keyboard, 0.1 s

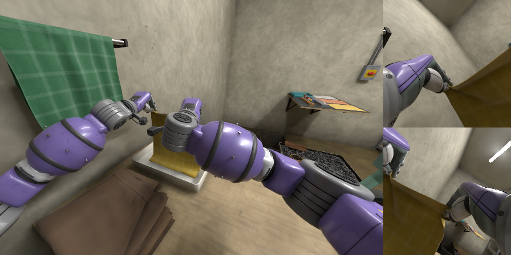R 1 176 465, 16 64 75, 13 -77 63, 0, tips 14 46 121, 17 55 125, 3 52 124, -13 49 122. L -167 171 543, 16 65 75, -13 76 -63, 0, tips 9 -45 123, 21 -45 124, 2 -53 128, -12 -47 122. Base. Head 7 26. Camera 444, 0 43 90, 100 0 0

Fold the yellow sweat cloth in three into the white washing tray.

R> d2 f7 w5 L> d2 f6 w5 k1
